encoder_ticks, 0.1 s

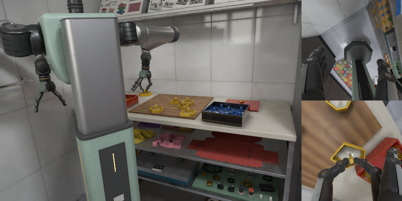R joints 80 82 -92 93 -75 4 23, 435 -525 133, 2 12 -99, 21 97 12, 10, tips 0 -15 145, 23 92 138, 0 12 147, -23 91 139. L joints 113 28 -127 132 -57 -2 -85, 372 135 165, 0 0 -100, -4 -100 0, 126, tips 0 76 145, 23 -74 147, 0 -74 147, -23 -74 147. Torso joints 787. Base. Camera -961 277 495, 82 -50 -27, -53 -84 -7
2955,2980,998,3101,1196,2098,2310,10,0,-15,145,23,92,138,0,12,147,-23,91,139,3333,2363,601,3551,1394,2031,1080,126,0,76,145,23,-74,147,0,-74,147,-23,-74,147,787,0,0,2048

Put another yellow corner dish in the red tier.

2959,2869,1015,3009,1178,2095,2329,0,0,-11,143,23,95,135,0,6,144,-23,90,139,3333,2364,602,3553,1394,2030,1081,126,0,76,145,23,-74,147,0,-74,147,-23,-74,147,787,0,0,2048
